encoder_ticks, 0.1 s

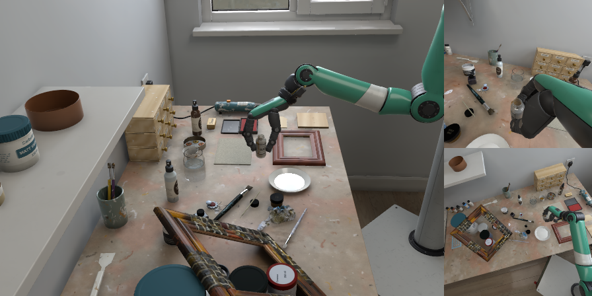R joints 55 0 105 23 -68 1, 479 -364 106, 32 23 -92, 64 -77 2, 26, tips 22 33 153, 30 80 155, 6 78 154. Camera 1315 502 834, -53 -67 -52, -77 63 -4
2679,2050,3246,2314,1274,2061,26,22,33,153,30,80,155,6,78,154

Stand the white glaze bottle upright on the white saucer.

2661,1971,3316,2316,1295,2110,11,22,45,150,30,72,153,6,75,153
